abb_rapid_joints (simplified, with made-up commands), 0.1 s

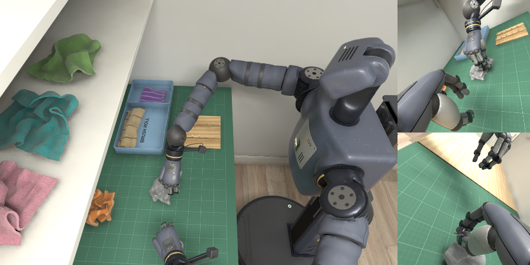R joints 86 22 -110 82 110 -33 -33, 542 24 842, 1 2 -100, 17 99 2, 0, tips 16 42 122, 23 56 125, 6 56 124, -10 43 56, -22 42 51. L joints 57 67 -68 97 121 -44 -50, 523 238 906, 4 -32 -95, -51 81 -30, 29, tips 15 -25 124, 23 -69 125, 7 -70 125, -10 -40 66, -22 -39 59. Torso joints 676. Base. Camera 427 546 1840, 3 -63 -78, -100 -5 0
T_ROB_R: MoveAbsJ [86.3,21.6,-110.1,82.5,110.3,-33.2,-33.0], v10, fine, tool0;
T_ROB_R: g_MoveTo 0.0;
T_ROB_R: Set_thumb [15.8,42.3,122.3];
T_ROB_R: Set_index [23.2,55.8,124.9];
T_ROB_R: Set_middle [6.2,55.6,124.1];
T_ROB_R: Set_ring [-10.0,43.3,55.7];
T_ROB_R: Set_little [-21.9,42.1,51.0];
T_ROB_L: MoveAbsJ [56.6,67.1,-67.9,97.2,121.5,-43.9,-50.1], v10, fine, tool0;
T_ROB_L: g_MoveTo 29.5;
T_ROB_L: Set_thumb [14.8,-25.0,123.9];
T_ROB_L: Set_index [23.4,-69.4,125.4];
T_ROB_L: Set_middle [6.7,-69.5,125.2];
T_ROB_L: Set_ring [-9.8,-40.2,66.2];
T_ROB_L: Set_little [-21.7,-39.5,59.0];
Set_torso [675.8];
Set_base [0.0,0.0,0.0];

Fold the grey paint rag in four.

T_ROB_R: MoveAbsJ [88.9,23.3,-110.0,84.8,111.1,-32.6,-30.1], v150, fine, tool0;
T_ROB_R: Set_thumb [15.8,49.0,120.1];
T_ROB_R: Set_index [22.4,51.6,123.5];
T_ROB_R: Set_middle [5.8,52.4,122.9];
T_ROB_R: Set_ring [-10.2,43.5,55.5];
T_ROB_R: Set_little [-21.3,41.3,51.3];
T_ROB_L: MoveAbsJ [56.9,67.3,-68.8,96.7,125.0,-42.7,-53.4], v40, fine, tool0;
T_ROB_L: g_MoveTo 29.7;
T_ROB_L: Set_thumb [14.9,-24.8,123.9];
T_ROB_L: Set_ring [-9.8,-40.1,66.5];
T_ROB_L: Set_little [-21.3,-39.6,58.7];
Set_base [-0.1,0.0,0.0];
